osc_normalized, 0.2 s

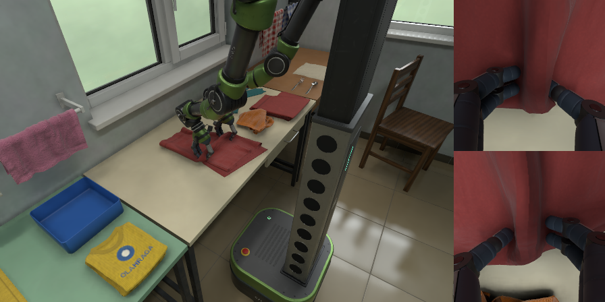R 418 -93 167, 0 0 -100, 100 0 0, 38, tips 0 -28 145, 12 27 146, -12 27 147. L 418 94 166, 0 0 -100, -100 0 0, 22, tips 0 20 144, 12 -19 145, -12 -19 145. Base. Camera -260 833 979, 46 -63 -62, -82 -57 -3

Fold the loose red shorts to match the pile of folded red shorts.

[0.000, 0.000, 0.000, 0.000, 0.000, 0.000, 0.83, 0.000, 0.054, -0.019, 0.000, -0.048, -0.012, 0.000, -0.045, -0.011, 0.000, 0.000, 0.000, 0.000, 0.000, 0.000, 0.43, 0.000, 0.027, 0.003, 0.000, -0.025, 0.002, 0.000, -0.027, 0.002, 0.000, 0.000, 0.000]
